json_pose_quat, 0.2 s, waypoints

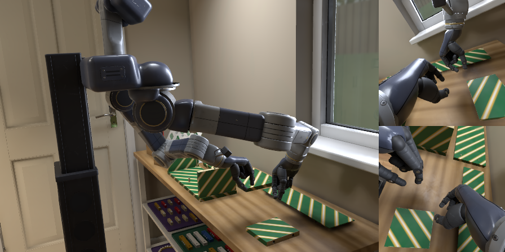R 518 -127 851, -37 -24 -90, 22 91 -34, 10, tips 15 29 124, 15 64 125, 7 43 74, -10 40 66, -21 39 60. L 432 -78 891, 32 -19 -93, -93 -25 -27, 10, tips 15 -29 124, 15 -64 125, 7 -44 74, -10 -40 65, -22 -39 59. Base. Camera -159 -1018 1330, 37 91 -20, 92 -39 -6
{"right": {"position": [0.518, -0.127, 0.851], "rotation": [0.168, -0.141, -0.964, 0.152], "gripper": 0.010, "thumb": [0.015, 0.029, 0.124], "index": [0.015, 0.064, 0.125], "middle": [0.007, 0.043, 0.074], "ring": [-0.010, 0.040, 0.066], "little": [-0.021, 0.039, 0.060]}, "left": {"position": [0.432, -0.078, 0.891], "rotation": [0.027, -0.767, 0.613, -0.188], "gripper": 0.010, "thumb": [0.015, -0.029, 0.124], "index": [0.015, -0.064, 0.125], "middle": [0.007, -0.044, 0.074], "ring": [-0.010, -0.040, 0.065], "little": [-0.022, -0.039, 0.059]}, "base": [0.000, 0.000, 0.000]}

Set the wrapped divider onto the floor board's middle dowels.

{"right": {"position": [0.521, -0.138, 0.838], "rotation": [0.162, -0.187, -0.952, 0.180], "index": [0.015, 0.065, 0.125], "middle": [0.006, 0.043, 0.074]}, "left": {"position": [0.420, -0.110, 0.877], "rotation": [0.043, -0.716, 0.660, -0.223], "thumb": [0.015, -0.029, 0.125], "index": [0.015, -0.065, 0.125], "middle": [0.006, -0.044, 0.074], "ring": [-0.010, -0.040, 0.066], "little": [-0.021, -0.039, 0.059]}}
